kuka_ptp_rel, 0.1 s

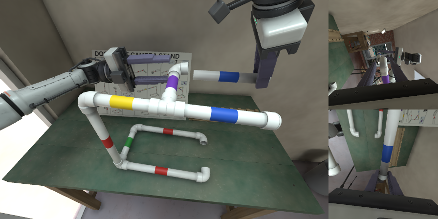R joints 145 43 -117 110 -72 109 -12, 402 -310 364, 12 -44 -89, 89 -34 29, 32. L joints 81 22 -86 63 2 70 -10, 491 -83 361, -35 -93 13, -1 15 99, 52. Torso joints 383. Base. Head -10 44. Camera 151 -14 536, 71 -13 -69, -17 -98 0

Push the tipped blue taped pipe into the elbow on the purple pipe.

R: GRIP(22.3)
L: PTP_REL {A1 0.55, A2 -0.99, A3 -0.84, A4 0.74, A5 0.91, A6 -1.73, A7 -0.53}
